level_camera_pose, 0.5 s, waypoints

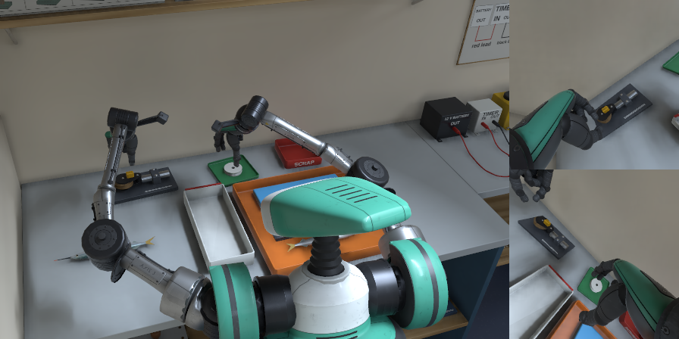R -43 946 1325, 0 100 0, -54 0 84, 72, tips 15 3 124, 24 90 126, 6 91 125, -10 40 66, -22 39 60. L -318 947 1292, 1 100 0, 34 -1 -94, 4, tips 16 -32 122, 17 -59 122, 6 -44 72, -10 -40 64, -21 -39 58. Base. Camera 1113, 2 60 80, 100 -3 0
R489737581500600500446500584072t500500500i500500500m500500500r500500500l500500500 L421737573501600500534499406004t500500500i500500500m500500500r500500500l500500500 B500500500

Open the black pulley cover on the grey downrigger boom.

R486738582500600500443500582072r500500501l501500499 L415748590501600501539500408027t498514502i498483503m500500503r500501502l500499501
